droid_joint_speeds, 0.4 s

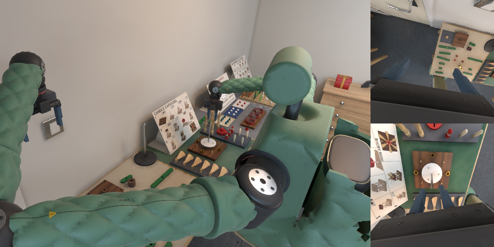R joints 65 91 -78 115 -95 79 -81, 567 -612 242, 0 0 -100, -96 -26 0, 34. L joints 110 58 -91 102 104 -103 45, 742 363 574, 0 0 -100, 0 -100 0, 110. Torso joints 770. Base. Camera -8 764 1051, 42 -75 -50, -85 -52 6

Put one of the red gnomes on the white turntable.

[0.01, 0.13, -0.10, -0.16, 0.19, -0.12, -0.33, 0.69, 0.00, 0.00, 0.00, 0.00, 0.00, 0.00, 0.00, 0.00, 0.000, 0.000, 0.000, 0.000]
